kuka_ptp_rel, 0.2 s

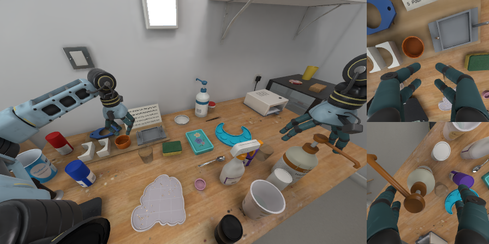R joints 114 39 -101 75 -73 99 125, 544 -235 217, 0 0 -100, 0 100 0, 112, tips 18 -67 131, 19 66 131, -19 66 131, -19 -66 131. L joints 109 89 -95 108 -85 102 -42, 395 433 146, 0 -1 -100, 47 -88 1, 27, tips 19 22 131, 19 -22 131, -19 -22 131, -19 21 131. Torso joints 553. Base. Head 23 39. Camera 132 34 514, 71 30 -63, 39 -92 0

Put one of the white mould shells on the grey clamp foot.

R: PTP_REL {A1 -0.02, A2 -0.02, A3 -0.01, A4 -0.05, A5 0.00, A6 0.00, A7 -0.03}
L: PTP_REL {A1 -1.86, A2 4.61, A3 0.11, A4 -2.66, A5 -2.29, A6 -1.18, A7 -1.76}
L: GRIP(27.3)
